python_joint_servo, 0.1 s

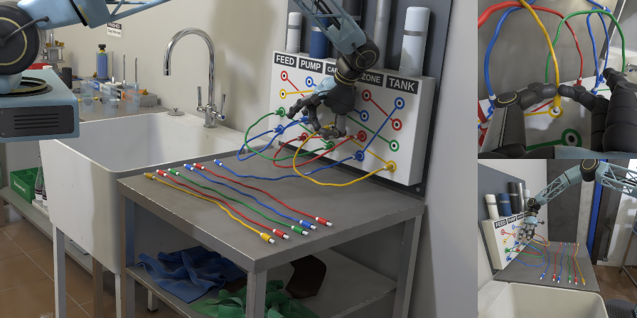R joints 14 62 26 69 4 56 -109, 879 122 991, -8 45 -89, -26 85 45, 0, tips 0 -12 159, 30 92 177, 0 11 161, -30 92 177. Torso joints 632. Base. Camera -33 -1335 1436, 40 87 -30, 91 -40 5
arm.servo_j([0.247, 1.088, 0.460, 1.202, 0.075, 0.985, -1.896])
arm.gripper.move(0.000)
arm.move_thumb(0.000, -0.012, 0.159)
arm.move_index(0.030, 0.092, 0.177)
arm.move_middle(0.000, 0.011, 0.161)
arm.move_ring(-0.030, 0.092, 0.177)
torso.move(0.632)
base.move(0.000, 0.000, 0.000)

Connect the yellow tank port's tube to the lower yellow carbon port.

arm.servo_j([0.240, 1.102, 0.458, 1.176, 0.072, 0.994, -1.893])
arm.move_thumb(0.000, -0.001, 0.151)
arm.move_index(0.030, 0.094, 0.176)
arm.move_middle(0.000, -0.007, 0.150)
arm.move_ring(-0.030, 0.094, 0.176)
